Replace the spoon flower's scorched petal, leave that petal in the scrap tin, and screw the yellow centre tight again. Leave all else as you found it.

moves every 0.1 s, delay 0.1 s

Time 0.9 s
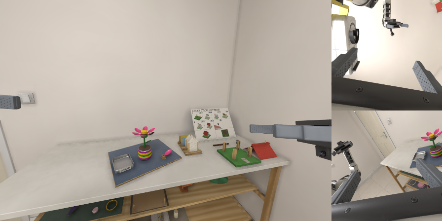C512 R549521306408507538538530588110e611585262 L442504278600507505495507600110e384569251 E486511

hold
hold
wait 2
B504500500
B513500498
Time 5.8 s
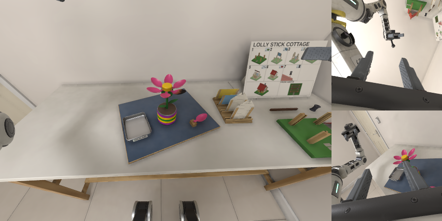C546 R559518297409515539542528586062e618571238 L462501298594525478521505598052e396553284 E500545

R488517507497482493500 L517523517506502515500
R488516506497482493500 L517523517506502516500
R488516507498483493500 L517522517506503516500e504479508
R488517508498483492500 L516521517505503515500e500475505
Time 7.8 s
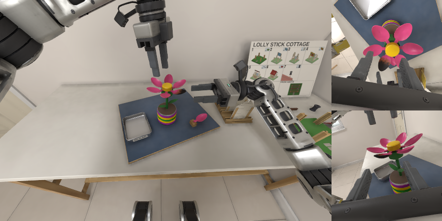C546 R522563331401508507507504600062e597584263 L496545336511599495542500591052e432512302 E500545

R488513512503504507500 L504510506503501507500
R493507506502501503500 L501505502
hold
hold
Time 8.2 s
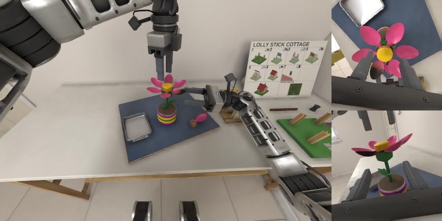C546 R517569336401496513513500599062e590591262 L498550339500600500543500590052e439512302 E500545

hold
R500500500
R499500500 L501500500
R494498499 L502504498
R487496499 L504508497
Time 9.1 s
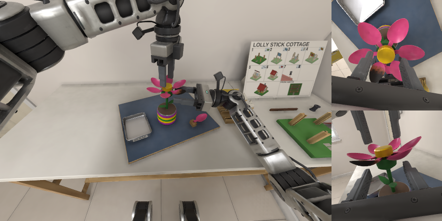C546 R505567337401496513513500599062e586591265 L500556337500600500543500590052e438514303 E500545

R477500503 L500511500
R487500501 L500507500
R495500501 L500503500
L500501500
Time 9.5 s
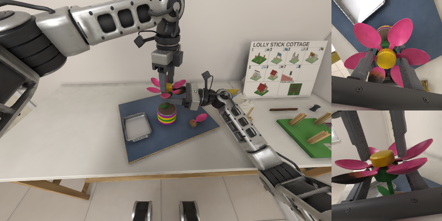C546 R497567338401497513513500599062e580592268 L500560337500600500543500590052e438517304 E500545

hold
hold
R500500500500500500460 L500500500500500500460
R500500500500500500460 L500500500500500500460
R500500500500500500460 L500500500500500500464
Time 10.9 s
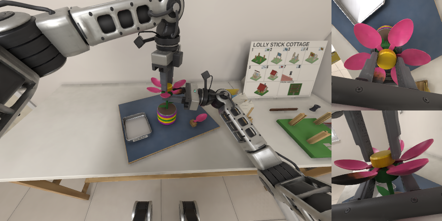C546 R497567338401497513513500599044e580592269 L500560337500600500543500590036e437517304 E500545

L500500500500454500500
L500500501500444500500
L500499501500443500500
L500499501500442500500
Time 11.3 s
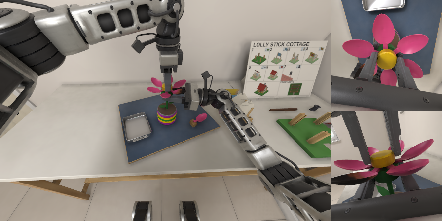C546 R497567338401497513513500599044e580592269 L500560337500600500482500598036e437516303 E500545

L500499500500443500500
L500499500501443500500
L500499501501443499500
L500499501500443499500
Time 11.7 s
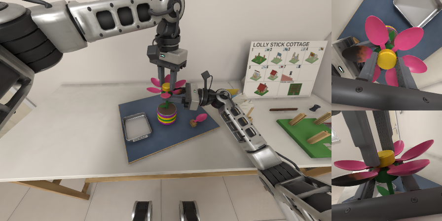C546 R497567338401497513513500599044e580592269 L500560337500600500415500552036e438514303 E500545

L500499501500443500500
L500499501500443500500
L500499501500443500500
L500499501500442500500e501491497
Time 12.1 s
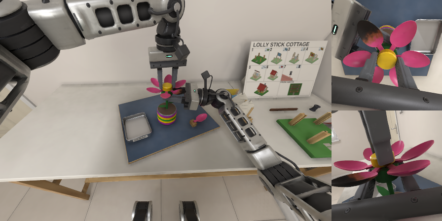C546 R497567338401497513513500599044e580592269 L500560337500600500404500472036e438512303 E500545

L500499501501442500500
L500499501501443500500
L499499501500443500500
L499499501500443500500
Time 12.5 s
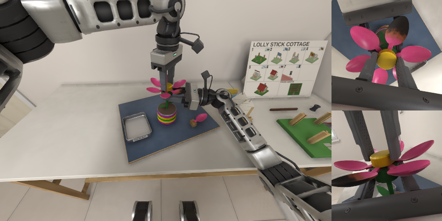C546 R497567338401497513513500599044e580592269 L500560337500600500457499410036e438509302 E500545

L499499501501447500500
L499499501501466500500
hold
hold
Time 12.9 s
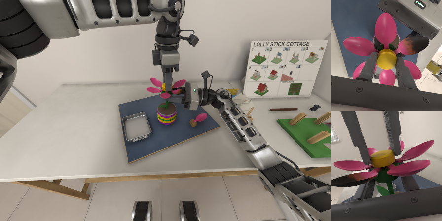C546 R497567338401497513513500599044e580591269 L500560337500600499517500401036e438507301 E500545

L499499500501500500500
hold
hold
R501500500 L499499501500523500511
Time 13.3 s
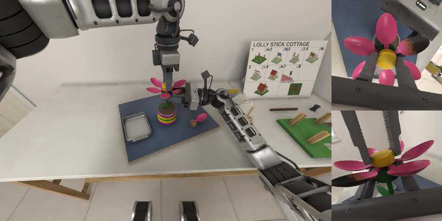C546 R497567338401497513513499599044e580591269 L500560337500600500517500402036e438507301 E500545

L499499501500546500500
L500499500501557500500
L501500499501557500500
L500500500500556500500
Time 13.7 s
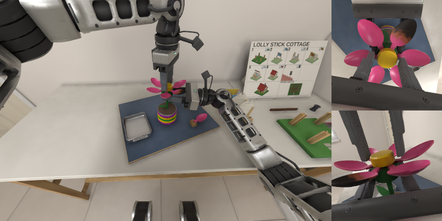C546 R497567338401497513513500599044e580592269 L500559337500600500455500410047e438509301 E500545

L500501500500556500500
L500501500500556500500
L500500500501557501500
L500500500501557500500
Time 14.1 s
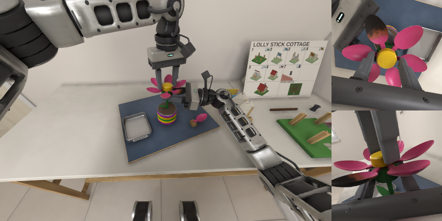C546 R497567338401497513513500599044e580592269 L500559337500600500404500472047e438512302 E500545

L500500500500556500500
L500500500500556500500
L501500500500556500500
L500500500500556500500
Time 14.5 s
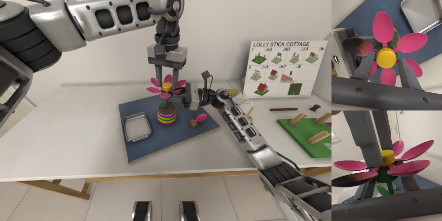C546 R497567338401497513513500599044e580592269 L500560337500600500414500552047e437514303 E500545

L500500500500556500500
L500501500500557500500
L501500500500557500500
L500500500501556500500
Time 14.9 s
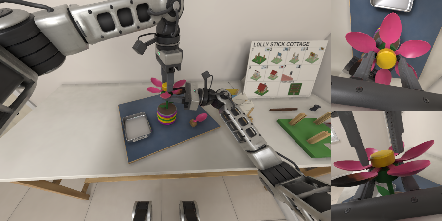C546 R497567338401497513513500599044e580592269 L500560337500600500470500595047e438516303 E500545

L500500500501556500500
L500500500500556501500
L500500500500556501500
L500500500500556500500
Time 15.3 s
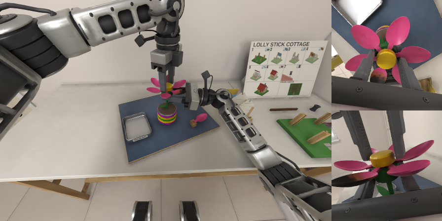C546 R497567338401497513513500599044e580592269 L500560337500600500558500581047e438518304 E500545

L500500500500557500500
L500500500500557500500
L500500500500556500500
L500500500500556500500
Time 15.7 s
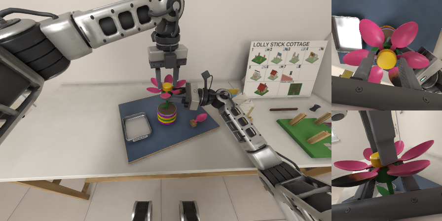C546 R497567338401497513513500599044e580592269 L500560337500600500599500512047e438519304 E500545

L500501500500556501500
L500501500500556501500
L501500500500553500500
L501500500500534500500
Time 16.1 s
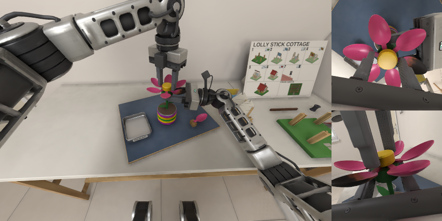C546 R497567338401497513513500599044e580592269 L500560337500600500577500436047e438520304 E500545

L500500499
L500500499500502500500
hold
hold
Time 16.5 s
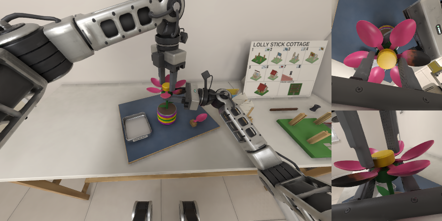C546 R497567338401497513513500599044e580592269 L500560337500600500562500422047e438521304 E500545

L500500501500499500460
L500500501500500500460
L499500500500500500490
L499500500500500500490
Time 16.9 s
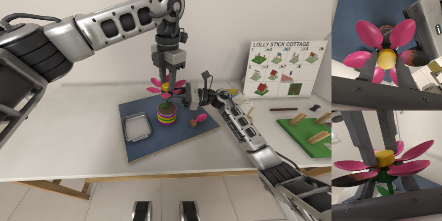C546 R497567338401497513513500599044e580592269 L500560337500600500562500422036e438521304 E500545

L500500500500496500490
L500500501500477500500
L500500501500456500500
L499499500500445500500
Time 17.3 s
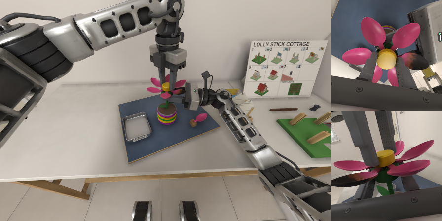C546 R497567338401497513513500599044e580592269 L500560337500600500578500437036e438521304 E500545

L499499500500443500500e499493499
L500499500500443500500
L500499500500443500500
L500499500500443500500
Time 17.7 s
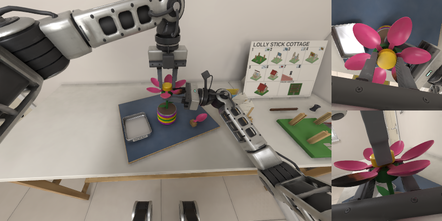C546 R497567338401497513513500599044e580592269 L500560337500600500599500515036e438518304 E500545

L500499500500444500500
L500499500500444500500
L500499500500443500500
L500499500500443500500
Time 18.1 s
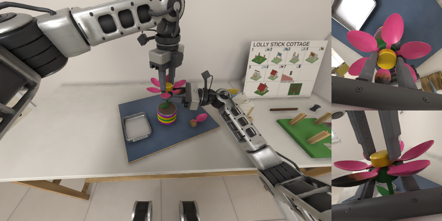C546 R497567338401497513513500599044e580592269 L500560337500600500556500583036e438517304 E500545

L500499500500443500500
L500499501500443500500
L500499501500443500500
L500499500500443500500
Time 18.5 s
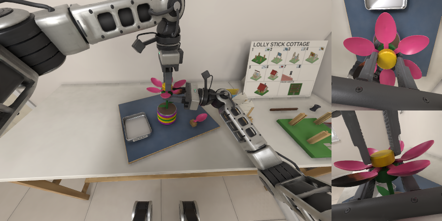C546 R497567338401497513513500599044e580592269 L500560337500600500476500597036e438516303 E500545

L500499500501443500500
L500499500501444500500
L500498501500444499500
L500498501500443499500
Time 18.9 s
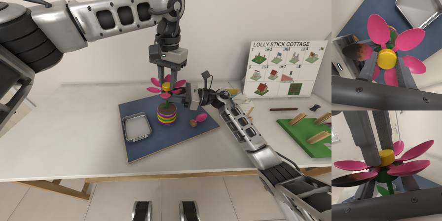C546 R497567338401497513513500599044e580592269 L500560337500600500412500548036e438514303 E500545

L500498501500443500500
L500498500501443500500e499490497
L500498500501443500500
L500498501501443500500
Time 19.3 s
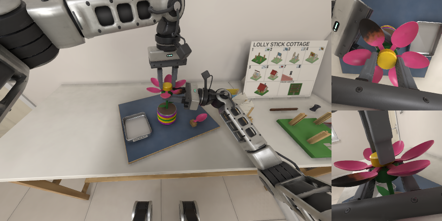C546 R497567338401497513513500599044e580592269 L500560337500600500406500467036e438512302 E500545

L500498501500443500500
L499498501500444500500
L499498500501444500500
L500498500501443500500
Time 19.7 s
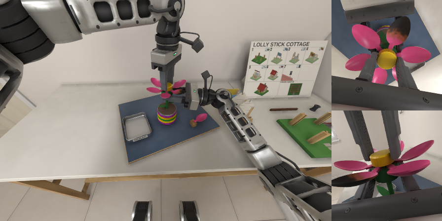C546 R497567338401497513513500599044e580592269 L500560337500600499460499408036e438509302 E500545

L500498501500447500500
L500498501500466500500
hold
L499498500501498500500
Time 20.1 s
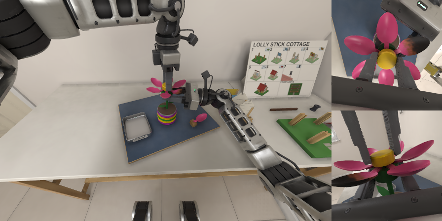C546 R497567338401497513513500599044e580592269 L500560337500600499521499402036e438507301 E500545

hold
hold
L500498501500523500511
L500498501500546500500
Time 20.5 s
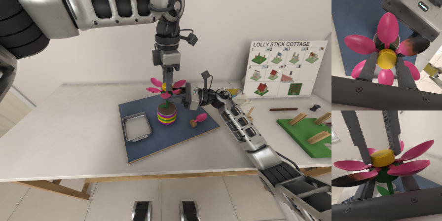C546 R497567338401497513513500599044e580592269 L500560337500600500518500402036e438507301 E500545

L500499500501557500500
L500501499501558500500
L500501499500557500500
L500501500500556501500
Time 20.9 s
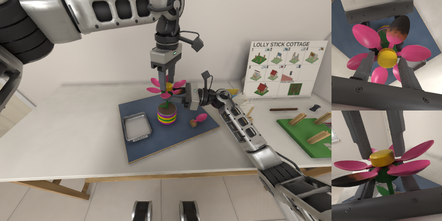C546 R497567338401497513513500599044e580592268 L500559337500600500441500420047e438509302 E500545

L500500500500557501500
L500500499500557500500
L500501500500557500500
L500501500500557500500
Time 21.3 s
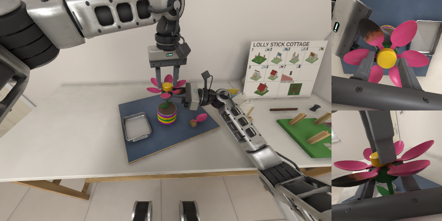C546 R497567338401497513513500599044e580592269 L500559337500600500401500489047e438512302 E500545

L501500500500556500500
L500500500500556500500
L500500500500557500500
L500500500500557500500
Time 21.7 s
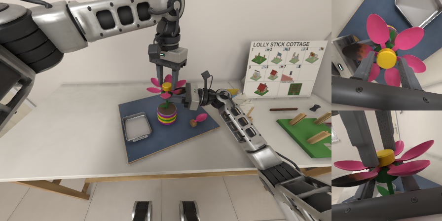C546 R497567338401497513513500599044e580592268 L500559337500600500425500566047e438515303 E500545

L500500500500557500500
L500500500500557500500
L500501500500556500500
L500500500500556500500
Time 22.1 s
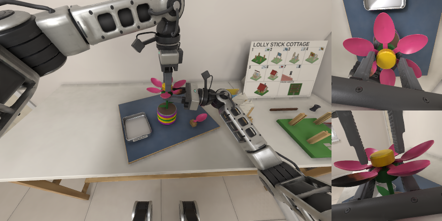C546 R497567338401497513513500599044e580592269 L500559337500600500499500600047e438517304 E500545

L500500500500557500500
L500500500500557500500
L500501500500557500500
L501500500500557500500
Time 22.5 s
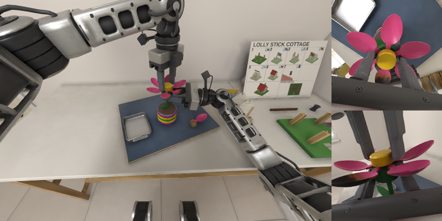C546 R497567338401497513513500599044e580592269 L500560337500600500573500569047e438518304 E500545

L500500499500557500500
L500500500500556500500
L500500500500556500500
L500500500500557500500
